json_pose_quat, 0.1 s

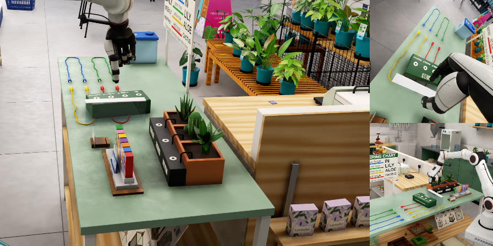R 664 -175 183, -3 -24 -97, 43 87 -23, 32, tips 21 30 176, 22 104 178, 9 61 105, -14 57 93, -31 55 84. Base. Camera -108 -1657 773, 54 73 -41, 82 -56 7
{"arm": {"position": [0.664, -0.175, 0.183], "rotation": [0.012, 0.222, 0.967, -0.123], "gripper": 0.032, "thumb": [0.021, 0.030, 0.176], "index": [0.022, 0.104, 0.178], "middle": [0.009, 0.061, 0.105], "ring": [-0.014, 0.057, 0.093], "little": [-0.031, 0.055, 0.084]}, "base": [0.000, 0.000, 0.000]}

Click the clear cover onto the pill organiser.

{"arm": {"position": [0.666, -0.174, 0.154], "rotation": [0.004, 0.185, 0.981, -0.051], "index": [0.022, 0.103, 0.178], "middle": [0.009, 0.062, 0.105], "little": [-0.030, 0.055, 0.084]}}
